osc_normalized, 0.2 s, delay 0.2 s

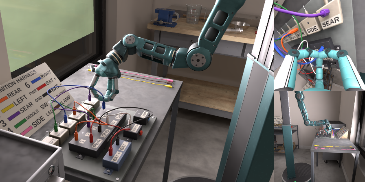R 507 -18 881, 14 45 -88, -96 -14 -22, 0, tips 0 -10 138, 4 2 137, -9 5 138. Base. Camera 494 888 1397, -11 -88 -46, -99 9 6

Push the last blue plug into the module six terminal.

[0.000, 0.000, 0.000, 0.000, 0.000, 0.000, 0.99, 0.000, 0.022, -0.016, -0.022, -0.009, -0.028, 0.023, -0.013, -0.029, 0.000, 0.000, 0.000]
